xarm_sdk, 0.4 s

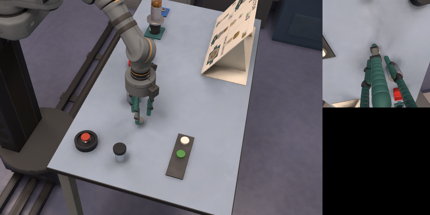R 636 -186 906, 1 -1 -100, -84 -54 -1, 51. Camera 875 -981 1904, -13 64 -75, 96 27 6
arm.set_servo_cartesian([636.4, -185.5, 905.9, -179.7, -0.7, -57.6])
arm.set_gripper_position(337)

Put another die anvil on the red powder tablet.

arm.set_servo_cartesian([635.4, -186.6, 885.5, -179.7, -0.7, -58.1])
